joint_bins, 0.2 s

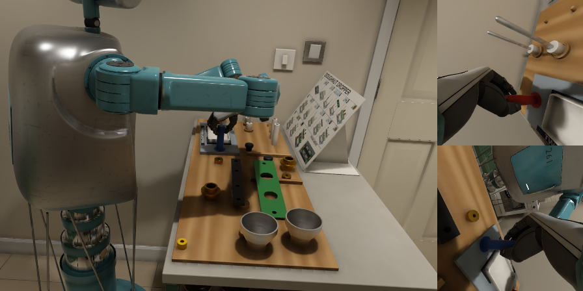R joints 95 23 -97 77 135 -71 -127, 471 -12 96, 17 45 -88, -94 35 -1, 18, tips 15 30 124, 21 62 126, 4 63 125. L joints 62 -3 -28 66 -27 -114 38, 593 212 98, -28 36 -89, -78 -63 -1, 18, tips 16 -28 125, 21 -61 126, 4 -62 125. Torso joints 299. Base. Camera -124 -943 532, 49 77 -41, 86 -51 7

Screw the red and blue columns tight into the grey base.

131 143 123 159 117 168 168 8 128 128 128 128 128 128 128 128 128 105 156 119 191 166 151 74 9 128 127 128 128 128 128 128 128 128 128 128 128 128
